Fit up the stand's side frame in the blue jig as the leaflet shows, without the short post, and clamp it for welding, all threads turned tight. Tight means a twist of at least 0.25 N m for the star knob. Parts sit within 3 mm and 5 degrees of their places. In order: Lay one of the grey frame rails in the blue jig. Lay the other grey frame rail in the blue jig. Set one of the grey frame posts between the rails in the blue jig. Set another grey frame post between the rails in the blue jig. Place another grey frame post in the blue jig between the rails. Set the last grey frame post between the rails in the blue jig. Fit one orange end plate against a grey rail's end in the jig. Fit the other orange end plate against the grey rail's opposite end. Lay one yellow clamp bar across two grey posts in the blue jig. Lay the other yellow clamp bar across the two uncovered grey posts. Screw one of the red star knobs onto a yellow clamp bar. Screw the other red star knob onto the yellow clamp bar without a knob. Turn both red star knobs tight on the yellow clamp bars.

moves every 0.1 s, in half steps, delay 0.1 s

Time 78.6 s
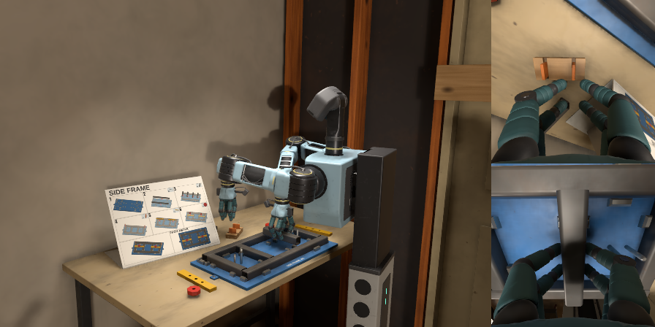C511 R539652667499600500569500573025t518480630i519521631m481521631r481480630e560575736 L484645703501600500476500403018t518517631i519483631m481483631r481517631e492577628

R502510499
R502510499
R502512499
R502512499
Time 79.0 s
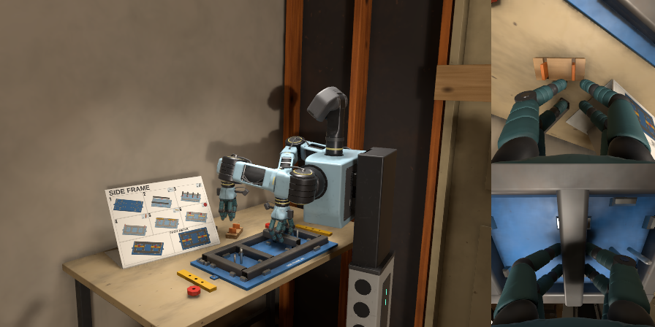C511 R539655667499600500569500573025t518480630i519521631m481521631r481480630e560575736 L484645703501600500476500403018t518517631i519483631m481483631r481517631e492578628

R502512499
R501510497
R501510497
R501510497
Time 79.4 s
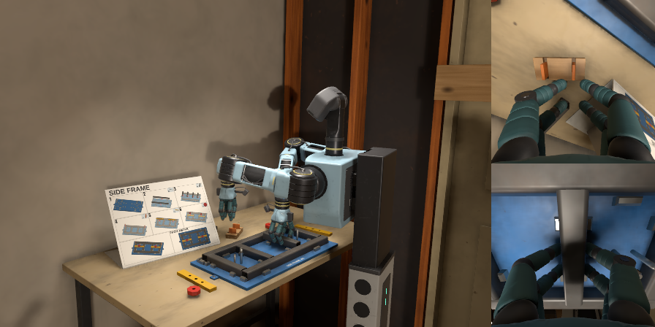C511 R539658667499600500569500573025t518480630i519521631m481521631r481480630e559576735 L484645703501600500476500403018t518517631i519483631m481483631r481517631e492578628

R502510499
R502510499
R502508499
hold
